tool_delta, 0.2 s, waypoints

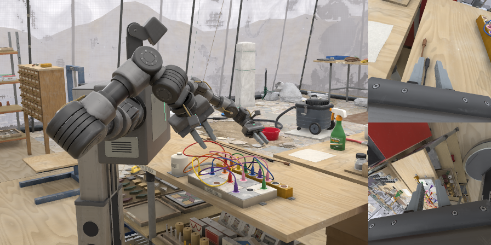R 57 300 1154, 45 80 39, -77 57 -28, 24. L 392 568 2123, 48 53 -70, -83 0 -57, 24. Base. Camera 659, 0 21 98, 100 2 0

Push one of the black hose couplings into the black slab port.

R504514519 L479500513500500500500 B500500500
